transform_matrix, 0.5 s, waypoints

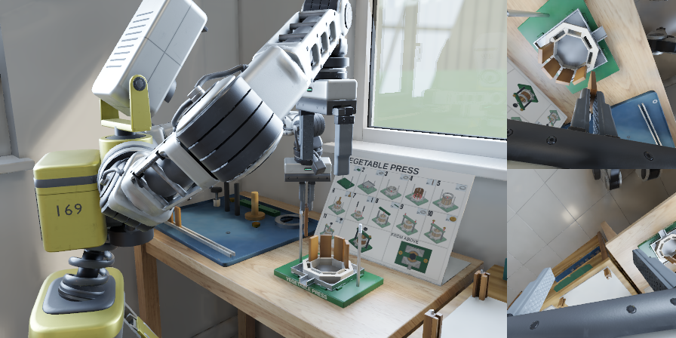R 330 -301 404, 0 0 -100, 0 100 0, 110. L 463 54 207, 4 13 -99, -94 34 0, 7. Base. Camera 42 -881 535, 28 93 -22, 96 -29 -2
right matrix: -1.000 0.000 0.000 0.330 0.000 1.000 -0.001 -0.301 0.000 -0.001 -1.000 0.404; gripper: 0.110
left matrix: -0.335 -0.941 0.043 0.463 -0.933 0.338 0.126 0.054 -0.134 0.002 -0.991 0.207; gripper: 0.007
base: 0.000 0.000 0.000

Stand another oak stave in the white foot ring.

right matrix: -1.000 0.000 0.000 0.330 0.000 1.000 0.000 -0.301 0.000 0.000 -1.000 0.404
left matrix: -0.351 -0.935 0.048 0.468 -0.926 0.354 0.129 0.041 -0.138 0.001 -0.990 0.148; gripper: 0.000
base: 0.000 0.000 -0.001
